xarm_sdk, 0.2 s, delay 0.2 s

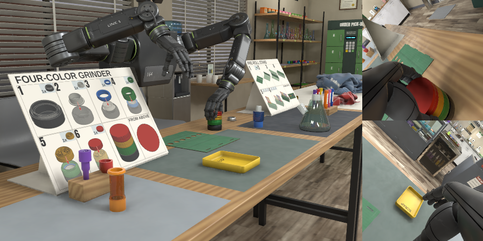R 457 -340 247, 0 0 -100, 100 0 0, 81, tips 13 -10 103, 18 89 104, 3 89 105, -11 90 102, -24 88 86. L 376 36 53, 0 0 -100, 27 96 0, 52, tips 11 -8 104, 19 -72 105, 3 -73 105, -10 -67 102, -23 -67 92. Base. Camera 1131 -1302 319, -56 81 -18, 83 57 0
right.set_servo_cartesian([456.8, -340.2, 247.2, -179.8, -0.1, 90.0])
right.set_gripper_position(850)
right.move_thumb(12.5, -10.3, 103.3)
right.move_index(17.8, 89.0, 104.3)
right.move_middle(3.3, 89.5, 105.3)
right.move_ring(-10.6, 89.9, 102.2)
right.move_little(-23.7, 87.8, 85.8)
left.set_servo_cartesian([376.3, 35.9, 53.1, 179.8, -0.2, 164.5])
left.set_gripper_position(545)
left.move_thumb(11.2, -8.3, 104.4)
left.move_index(19.3, -71.9, 105.3)
left.move_middle(3.1, -73.1, 104.9)
left.move_ring(-10.5, -66.7, 102.1)
left.move_little(-23.0, -67.3, 91.9)
base.move(0.0, 0.0, 0.0)

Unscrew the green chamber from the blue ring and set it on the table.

right.set_servo_cartesian([456.2, -340.0, 247.6, -179.9, -0.1, 90.0])
left.set_servo_cartesian([375.7, 35.4, 76.8, 179.9, -0.2, 164.8])
left.set_gripper_position(389)
left.move_thumb(13.8, -36.1, 99.2)
left.move_index(17.7, -58.2, 104.9)
left.move_middle(3.7, -63.9, 103.8)
left.move_ring(-9.8, -64.1, 102.3)
base.move(0.1, 0.0, 0.0)
